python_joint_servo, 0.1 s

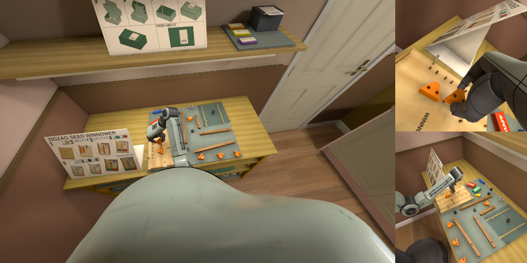R joints 6 20 91 38 -103 -74, 588 76 88, 0 0 -100, 18 98 0, 17, tips 19 30 148, 21 77 150, 9 54 76, -13 51 67. Torso joints 727. Base. Head -20 57. Camera 96 -24 855, 52 -19 -84, -34 -94 0
arm.servo_j([0.098, 0.347, 1.583, 0.668, -1.805, -1.285])
arm.gripper.move(0.017)
arm.move_thumb(0.019, 0.030, 0.148)
arm.move_index(0.021, 0.077, 0.150)
arm.move_middle(0.009, 0.054, 0.076)
arm.move_ring(-0.013, 0.051, 0.067)
torso.move(0.727)
base.move(0.000, 0.000, 0.000)
head.move(-0.350, 0.990)

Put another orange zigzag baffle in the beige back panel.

arm.servo_j([0.093, 0.343, 1.571, 0.653, -1.783, -1.277])
arm.gripper.move(0.002)
arm.move_thumb(0.020, 0.042, 0.145)
arm.move_index(0.023, 0.065, 0.147)
arm.move_middle(0.009, 0.053, 0.077)
